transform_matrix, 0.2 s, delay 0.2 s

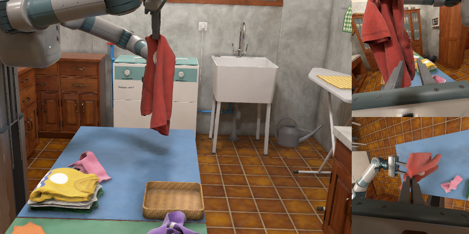R 531 -1 1311, -1 42 -91, -25 -88 -41, 5. L 505 67 1117, -26 -96 -9, -96 26 0, 40. Base. Camera 614 -1608 1476, 0 96 -30, 100 1 3
right matrix: 0.967 -0.254 -0.006 0.531 -0.228 -0.877 0.424 -0.001 -0.113 -0.409 -0.906 1.311; gripper: 0.005
left matrix: -0.021 -0.965 -0.263 0.505 -0.083 0.263 -0.961 0.067 0.996 0.002 -0.086 1.117; gripper: 0.040
base: 0.000 0.000 0.000

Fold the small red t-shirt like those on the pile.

right matrix: 0.967 -0.254 -0.005 0.531 -0.228 -0.877 0.423 -0.001 -0.112 -0.408 -0.906 1.311; gripper: 0.006
left matrix: 0.003 -1.000 0.004 0.485 -0.086 -0.004 -0.996 0.070 0.996 0.003 -0.086 1.117
